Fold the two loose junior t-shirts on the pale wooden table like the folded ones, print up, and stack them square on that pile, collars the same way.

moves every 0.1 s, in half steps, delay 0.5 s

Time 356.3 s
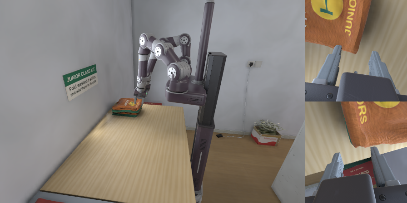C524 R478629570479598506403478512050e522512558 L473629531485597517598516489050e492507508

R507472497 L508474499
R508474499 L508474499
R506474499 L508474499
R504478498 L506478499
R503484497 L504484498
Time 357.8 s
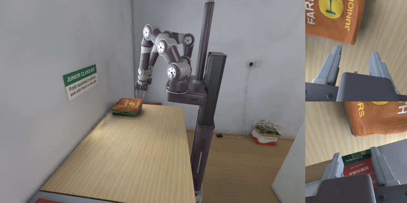C524 R481615570479598505403479512050e528500556 L476615530486598517598516488050e499494502

R520456504e512456501 L523456454498500501500e528460455
R521454504502500499500e519460498 L522456453
R520454504502500499505e521460497 L522456451498500501505e528460455
R518456505e519460498 L522456451e533462452
R517462503502500499500e519468498 L520460456498500501500e530466456
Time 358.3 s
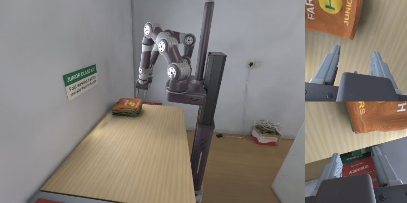C524 R483612571479598506403479512054e530498556 L478611526486598517598516488054e500491500

R514468502 L514468467
R510480502 L510480478
hold
hold
R502500499
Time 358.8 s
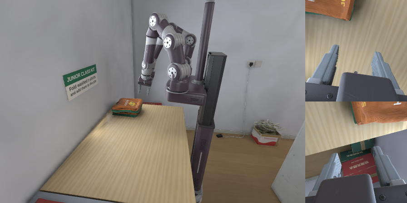C524 R488600572479598507403478512059e535487555 L484600514485598516598517488059e508480487

hold
L501498497
hold
hold
hold
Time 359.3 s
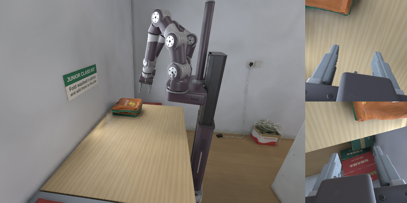C524 R489596573480598508403479512059e538484555 L486597510485598516598517488059e512476482

hold
hold
hold
hold
hold
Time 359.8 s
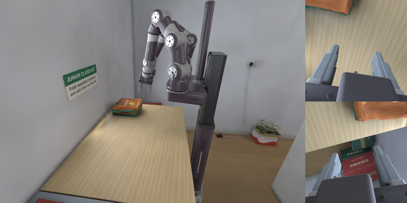C524 R489596573480598508403479512059e538484555 L486596510485598516598517488059e511476482

hold
hold
hold
hold
hold
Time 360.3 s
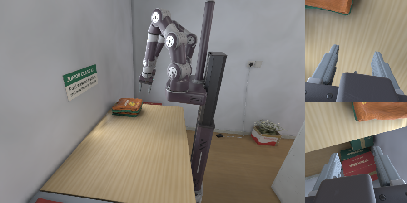C524 R489596573480598508403479512059e538484555 L486596510485598516598517488059e511476482

done
